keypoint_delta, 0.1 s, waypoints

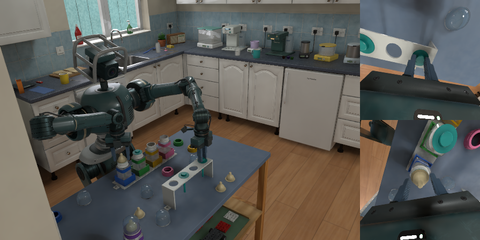R -314 730 1180, 1 100 -1, 100 -1 4, 52. L 60 747 1174, 0 100 0, 62 0 79, 22. Base. Camera 867, -2 42 91, 100 6 0

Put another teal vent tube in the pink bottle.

R501494500498499501498500499 L500434500498500496503500503 B500500500
